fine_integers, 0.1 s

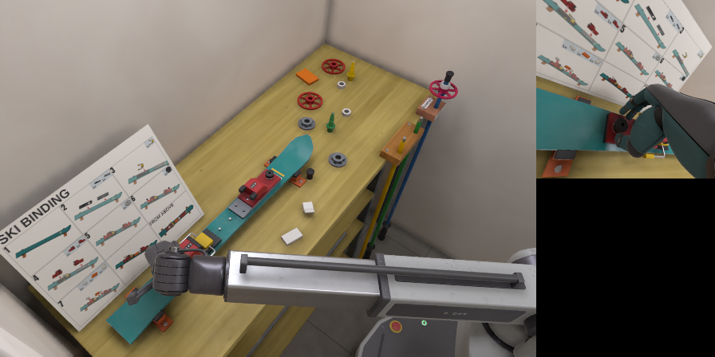R 841 186 79, 0 -1 -100, 77 -64 1, 33, tips 11 24 122, 24 73 123, 6 72 123, -8 30 73, -18 31 66. Base. Camera 456 514 1019, 21 -58 -79, -94 -35 0
84093,18571,7889,28396,13258,-18,3300,1078,2419,12178,2408,7277,12341,633,7162,12282,-850,2982,7349,-1804,3133,6582,0,0,0

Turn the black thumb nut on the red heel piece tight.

84099,18605,7857,28464,13290,-11,3773,1578,2119,12178,2320,7256,12259,664,7305,12243,-852,3085,7632,-1804,3233,6782,-2,-10,-4
